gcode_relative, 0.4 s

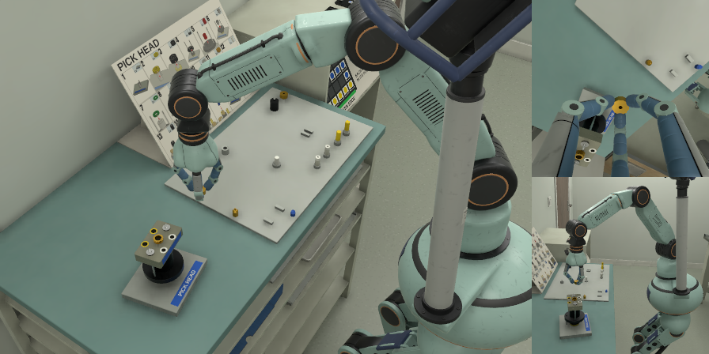R 408 358 153, 1 -1 -100, -95 -32 0, 19, tips 0 -18 146, 15 9 146, -15 8 146. Base. Camera -285 889 1041, 49 -52 -70, -72 -69 1

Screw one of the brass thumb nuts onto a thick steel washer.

G91 G1 X-17.8 Y82.7 Z24.1 A0.5 B0.1 C14.0 S4.4
